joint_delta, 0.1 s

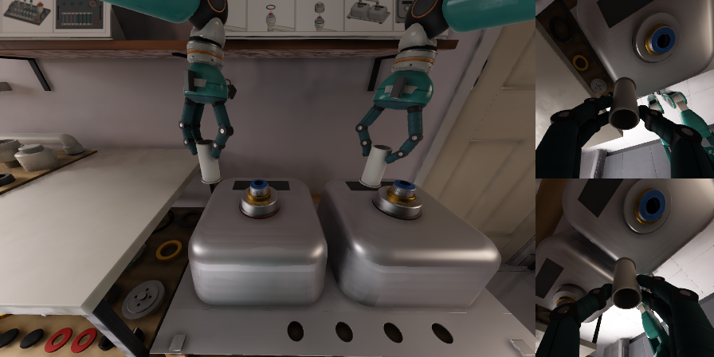R joints 83 52 -67 67 -82 90 -13, 552 -236 129, -14 14 -98, -72 -70 1, 28, tips 0 -23 145, 12 23 146, -12 23 146. L joints 95 34 -79 60 -84 96 -75, 547 125 140, -18 11 -98, -50 -86 0, 30, tips 0 25 145, 12 -23 146, -12 -22 146. Torso joints 472. Base. Head 0 30. Camera 198 0 269, 87 0 -50, 0 -100 0

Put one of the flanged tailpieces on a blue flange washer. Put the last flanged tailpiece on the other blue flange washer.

R500501500502500500502485t500515495i500487496m500487496 L500502500503500500501485t500490497i500511496m500507498 B502479500
